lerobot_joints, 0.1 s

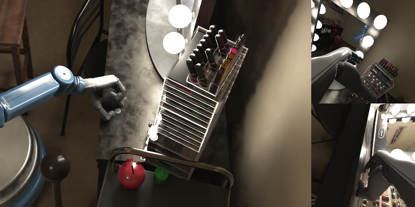R joints 11 18 -63 75 -53 -38 30, 617 -46 6, 66 -40 -64, 54 84 2, 20, tips 24 36 154, 24 92 157, 9 62 105, -14 57 93, -31 56 84. L joints -13 17 -14 140 5 -48 83, 586 88 516, 50 -78 -38, -85 -52 -6, 136, tips 21 15 175, 30 -148 177, 6 -149 178, -18 -150 173, -40 -147 146. Torso joints 673. Camera 575 -1093 1608, 9 56 -82, 99 2 12
{"right_j1.pos": 11.0, "right_j2.pos": 17.7, "right_j3.pos": -63.5, "right_j4.pos": 75.4, "right_j5.pos": -52.5, "right_j6.pos": -38.3, "right_j7.pos": 29.5, "right_grip.pos": 15, "right_thumb_x.pos": 23.5, "right_thumb_y.pos": 35.8, "right_thumb_z.pos": 154.3, "right_index_x.pos": 24.3, "right_index_y.pos": 92.4, "right_index_z.pos": 156.7, "right_middle_x.pos": 8.8, "right_middle_y.pos": 61.9, "right_middle_z.pos": 104.7, "right_ring_x.pos": -13.8, "right_ring_y.pos": 57.1, "right_ring_z.pos": 93.0, "right_little_x.pos": -30.7, "right_little_y.pos": 55.5, "right_little_z.pos": 84.2, "left_j1.pos": -13.0, "left_j2.pos": 17.2, "left_j3.pos": -14.4, "left_j4.pos": 140.0, "left_j5.pos": 4.7, "left_j6.pos": -47.7, "left_j7.pos": 82.5, "left_grip.pos": 100, "left_thumb_x.pos": 21.3, "left_thumb_y.pos": 15.4, "left_thumb_z.pos": 175.3, "left_index_x.pos": 29.9, "left_index_y.pos": -148.4, "left_index_z.pos": 177.0, "left_middle_x.pos": 5.6, "left_middle_y.pos": -149.0, "left_middle_z.pos": 177.9, "left_ring_x.pos": -17.8, "left_ring_y.pos": -149.9, "left_ring_z.pos": 172.6, "left_little_x.pos": -39.9, "left_little_y.pos": -147.0, "left_little_z.pos": 145.9, "t1.pos": 672.6}

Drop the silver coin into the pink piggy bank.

{"right_j1.pos": 11.0, "right_j2.pos": 17.7, "right_j3.pos": -63.5, "right_j4.pos": 75.4, "right_j5.pos": -52.4, "right_j6.pos": -38.3, "right_j7.pos": 29.4, "right_grip.pos": 13, "right_thumb_x.pos": 25.5, "right_thumb_y.pos": 38.0, "right_thumb_z.pos": 154.2, "right_index_x.pos": 23.9, "right_index_y.pos": 92.0, "right_index_z.pos": 156.7, "right_middle_x.pos": 8.3, "right_middle_y.pos": 62.0, "right_middle_z.pos": 105.2, "right_ring_x.pos": -13.8, "right_ring_y.pos": 57.1, "right_ring_z.pos": 93.3, "right_little_x.pos": -30.4, "right_little_y.pos": 55.5, "right_little_z.pos": 84.6, "left_j1.pos": -13.0, "left_j2.pos": 17.2, "left_j3.pos": -14.4, "left_j4.pos": 140.0, "left_j5.pos": 4.8, "left_j6.pos": -47.7, "left_j7.pos": 82.5, "left_grip.pos": 100, "left_thumb_x.pos": 21.3, "left_thumb_y.pos": 15.4, "left_thumb_z.pos": 175.3, "left_index_x.pos": 29.9, "left_index_y.pos": -148.4, "left_index_z.pos": 177.0, "left_middle_x.pos": 5.6, "left_middle_y.pos": -149.0, "left_middle_z.pos": 177.9, "left_ring_x.pos": -17.8, "left_ring_y.pos": -149.9, "left_ring_z.pos": 172.6, "left_little_x.pos": -39.9, "left_little_y.pos": -147.0, "left_little_z.pos": 145.9, "t1.pos": 672.5}
